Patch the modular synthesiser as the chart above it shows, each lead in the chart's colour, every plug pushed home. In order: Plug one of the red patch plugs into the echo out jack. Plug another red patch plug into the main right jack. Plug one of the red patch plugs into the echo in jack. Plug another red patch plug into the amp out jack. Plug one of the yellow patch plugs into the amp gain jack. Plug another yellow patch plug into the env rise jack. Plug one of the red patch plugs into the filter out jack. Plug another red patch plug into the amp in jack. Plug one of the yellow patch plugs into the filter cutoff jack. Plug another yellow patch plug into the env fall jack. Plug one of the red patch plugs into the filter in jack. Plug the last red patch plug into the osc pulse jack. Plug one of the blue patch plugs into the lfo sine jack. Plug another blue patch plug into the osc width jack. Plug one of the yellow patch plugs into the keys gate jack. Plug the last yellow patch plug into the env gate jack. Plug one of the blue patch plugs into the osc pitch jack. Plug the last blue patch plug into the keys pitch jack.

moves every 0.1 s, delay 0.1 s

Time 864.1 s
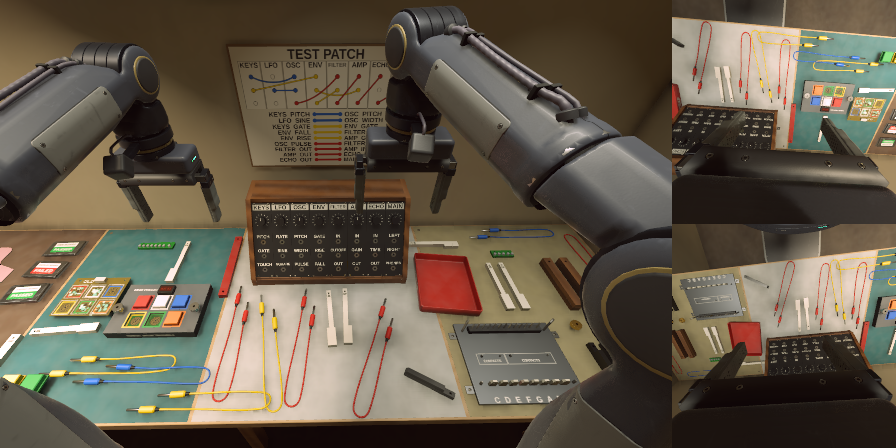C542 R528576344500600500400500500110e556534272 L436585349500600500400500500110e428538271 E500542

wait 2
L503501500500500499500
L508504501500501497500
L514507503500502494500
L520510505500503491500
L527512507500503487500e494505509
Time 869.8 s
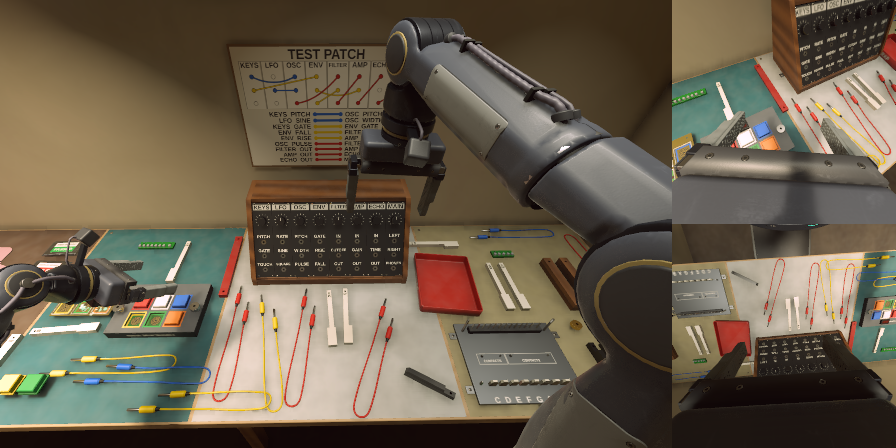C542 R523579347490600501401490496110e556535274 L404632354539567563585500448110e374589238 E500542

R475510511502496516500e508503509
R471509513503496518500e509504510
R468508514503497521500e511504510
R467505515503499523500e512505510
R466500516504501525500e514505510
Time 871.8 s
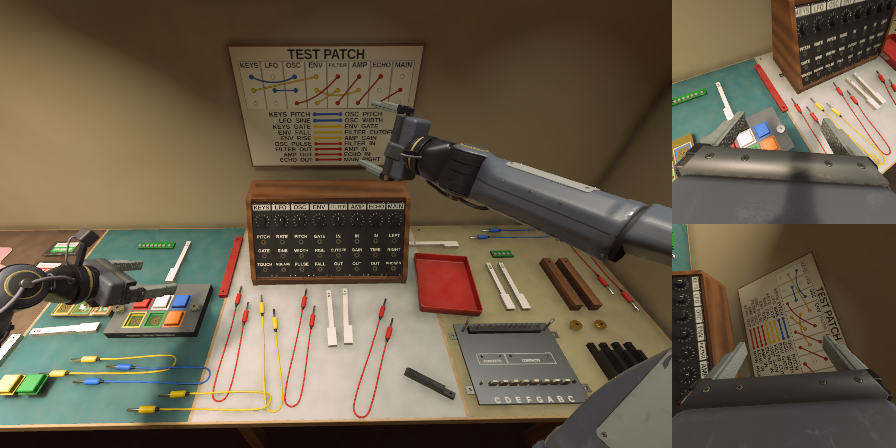C542 R523572399446514583521407530110e595551285 L404632353539567563585500448110e374589238 E500542

R571557496474525508500e529517490
R567559487474521508500e528518488
R563560481474517509500e529521487 L501499499
R556554478477514509500e528523486
R553551476480512510500e529525484
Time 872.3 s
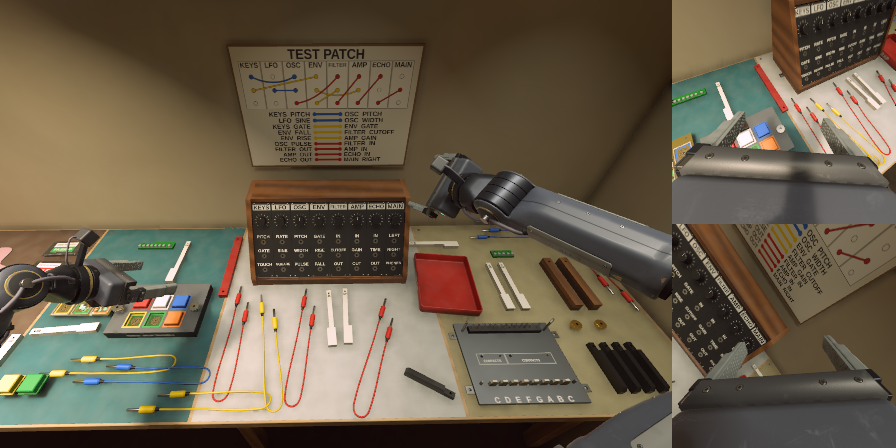C542 R558601395474547584551432554110e610560279 L404632353539567563585500448110e374589238 E500542

R549545474483510512500e528525481
R543538472485508512500e525523478
R538533470486507512500e522523476
R533528469488506512500
R530523469489506512500
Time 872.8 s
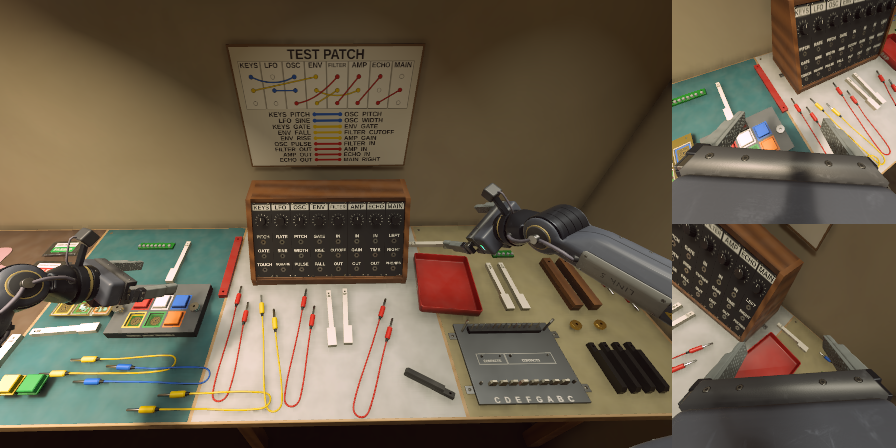C542 R581622381475565571571462560110e624573268 L404632354539567563585500448110e374589238 E500542

R525517470491505511500
R521513472493504511500
R518510473494504510500
R516507475495503509500
R513505477496502508500e504509479
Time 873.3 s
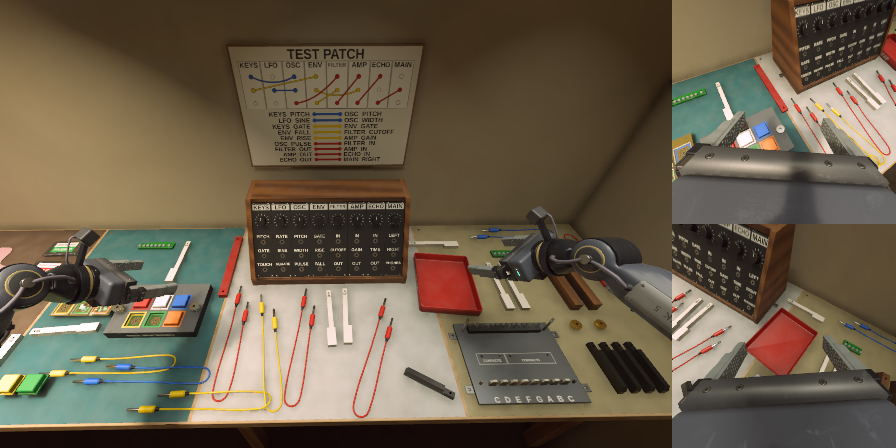C542 R592631366467569564581486557110e631583254 L404632354539567563585500448110e374589239 E500542

R511504480497502507500
R509502483498502506500
R507501486499502505500
R505500489499501504500
R503500492499501503500
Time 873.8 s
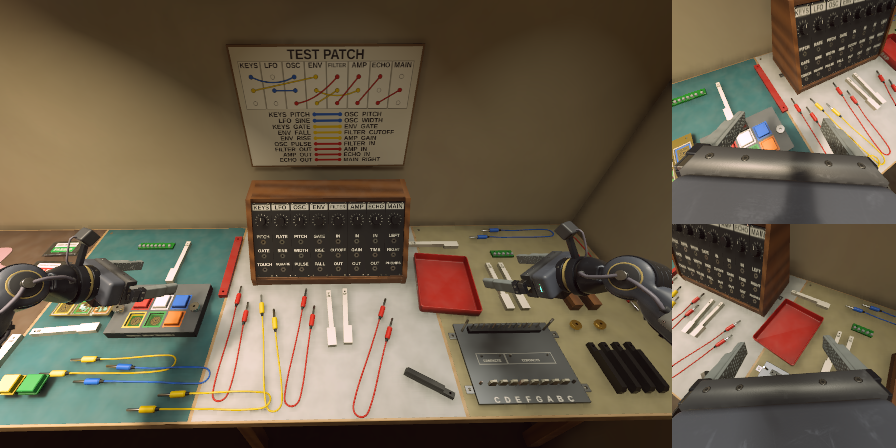C542 R597632357461567563584498554110e633587244 L404632354539567563585500448110e374589239 E500542

R502499495
hold
hold
hold
L517502498499499500488
L535505497498498501474
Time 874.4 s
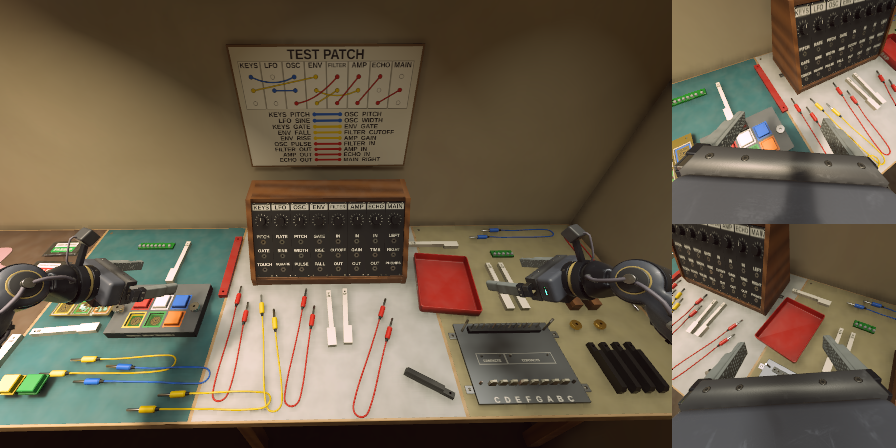C542 R598632356460567563584500554110e633589242 L404632354539567563585500448110e374589239 E500542

L549507496496499502500
L554508495493500503470
L555509495488501505500e526451536
L554509496484502507488e532451545
L551508496484503509500e533461549
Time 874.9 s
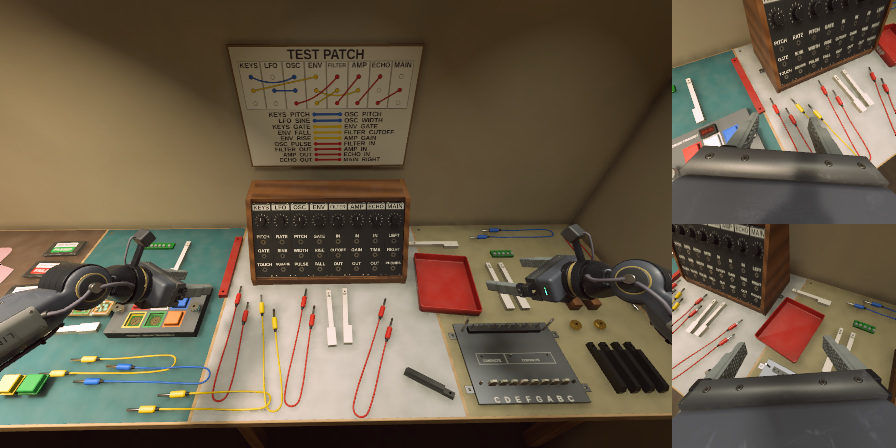C542 R598632356460567563584500554110e633588242 L428636352535575556586498449070e381571249 E500542

L549507496484502511489e530474550
L548508496486501512500e526486551
L549508496489501513490e526493553
L551509496492500512500
L553510496495498512492
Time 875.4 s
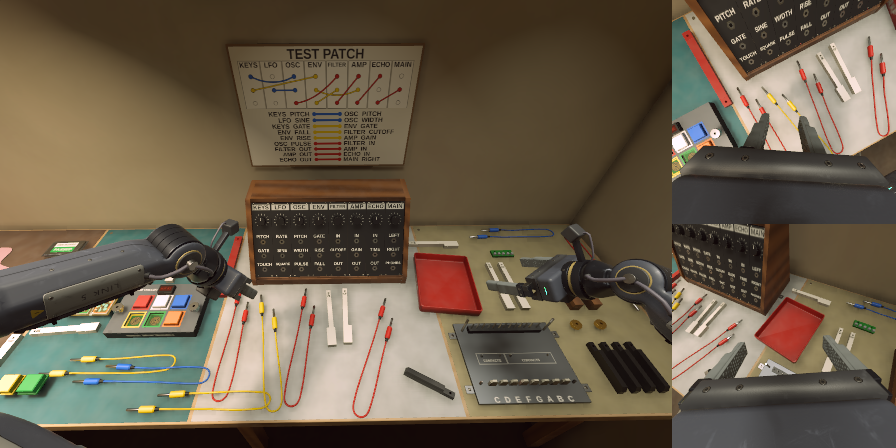C542 R598632356460567563584500554110e633588242 L454641351519593532585501447038e397558275 E500542

L555512497500497510500
L555512497504496506495
L556513497508495501500e538506539
L555514497512495497500e538507534
L554516498514496492500e536508530
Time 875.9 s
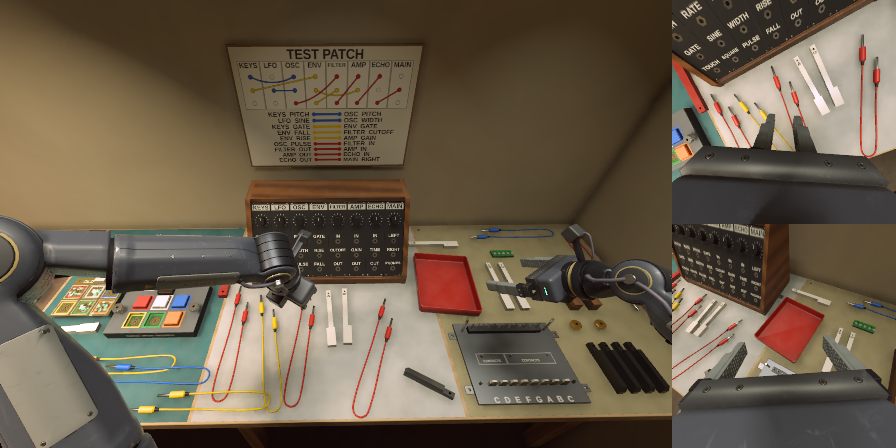C542 R598632356460567563584500554110e633588242 L482648350503594534587514452025e416559300 E500542

L551516499515496489500e534510527
L546516499514496486500e530516527
L545515499514496485500e529522528
L545516500513496486500e533529530
L547519501511496487500
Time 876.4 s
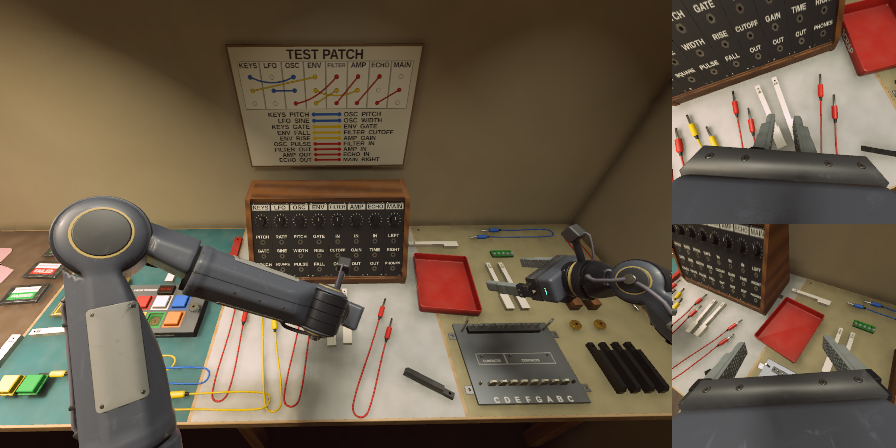C542 R598632356460567563584500554110e633588242 L509657349516580557592508462025e434566315 E500542

L546524505508497490500
L540529510504498495500
L529531514
L517529516500499500500
L506518511
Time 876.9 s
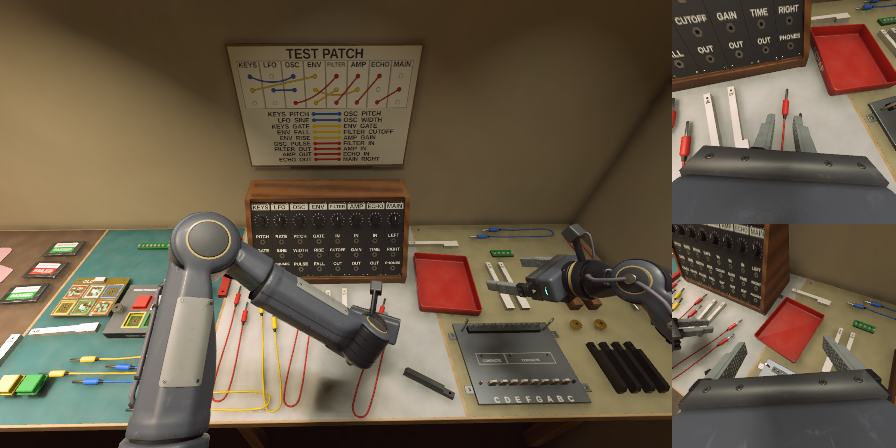C542 R598632356460567563584500554110e632588241 L530670353523571567594500467025e454584328 E500542

L500506503
hold
L499499499
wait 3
L498499500
hold
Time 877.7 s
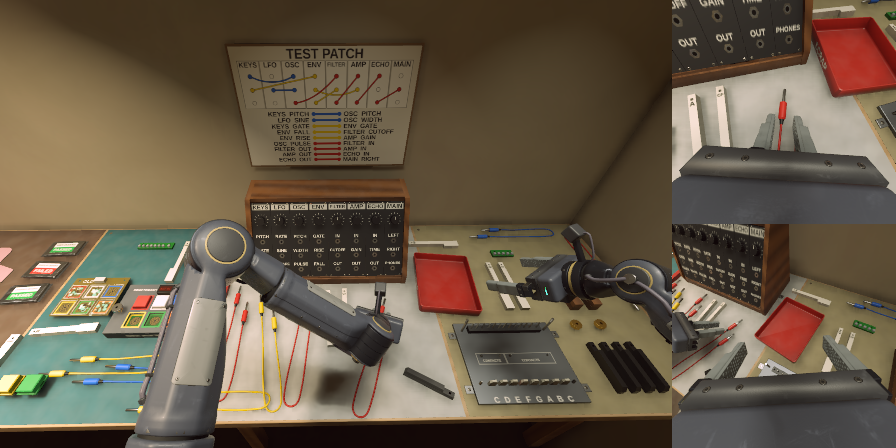C542 R598632356460567563584500554110e632588241 L532675356523571567595500467025e456588329 E500542

L498499499
hold
hold
L501508508500501500500
L502517515501502500500
